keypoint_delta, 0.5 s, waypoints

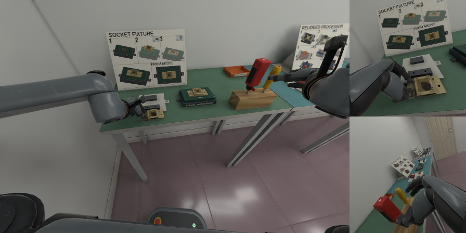R 368 192 367, -19 44 88, 98 0 21, 64, tips 17 6 124, 27 87 125, 6 87 124, -16 87 121. L -144 374 373, 33 91 24, 43 7 -90, 5, tips 17 -31 124, 25 -61 125, 6 -44 75, -13 -40 67. Base. Camera 402, 0 73 69, 100 0 0

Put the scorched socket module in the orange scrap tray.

R500500500496500499505500501t500500500i500500500m500500500r500500500 L517506502500501502500500502t500500500i501500500m500500501r500501501 B500500500
